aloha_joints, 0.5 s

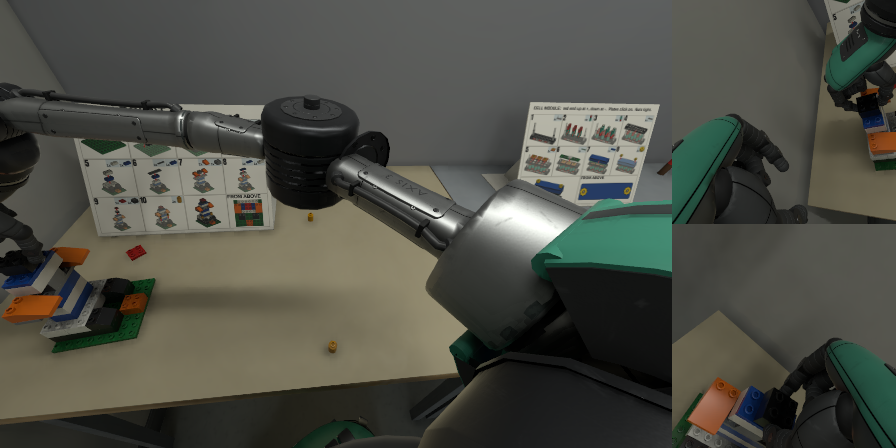R joints 95 -4 -86 53 96 -57 -13, 549 191 175, 0 -1 -100, 36 93 -1, 15, tips 15 26 124, 15 67 125, 7 45 62, -10 43 56, -22 42 51. L joints 105 83 -74 125 80 -85 45, 436 308 297, -1 -1 -100, -100 -8 1, 21, tips 15 -21 124, 15 -72 125, 7 -43 74, -10 -40 66, -22 -39 60. Torso joints 281. Base. Head -34 40. Camera 108 -48 489, 57 -43 -69, -56 -82 5
[1.829, 1.456, -1.285, 2.176, 1.394, -1.486, 0.794, 0.22, 0.015, -0.021, 0.124, 0.015, -0.072, 0.125, 0.007, -0.043, 0.074, -0.010, -0.040, 0.066, -0.022, -0.039, 0.060, 1.661, -0.073, -1.503, 0.931, 1.671, -1.003, -0.234, 0.15, 0.015, 0.026, 0.124, 0.015, 0.067, 0.125, 0.007, 0.045, 0.062, -0.010, 0.043, 0.056, -0.022, 0.042, 0.051, 0.281, 0.000, 0.000, 0.000, -0.601, 0.697]

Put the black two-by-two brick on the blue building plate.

[1.828, 1.455, -1.286, 2.172, 1.393, -1.484, 0.791, 0.22, 0.015, -0.022, 0.124, 0.015, -0.072, 0.125, 0.007, -0.043, 0.075, -0.010, -0.040, 0.065, -0.021, -0.039, 0.060, 1.647, -0.079, -1.505, 0.918, 1.666, -0.995, -0.243, 0.00, 0.018, 0.052, 0.115, 0.019, 0.041, 0.116, 0.007, 0.045, 0.063, -0.010, 0.043, 0.056, -0.021, 0.041, 0.052, 0.281, 0.000, 0.000, 0.000, -0.599, 0.697]
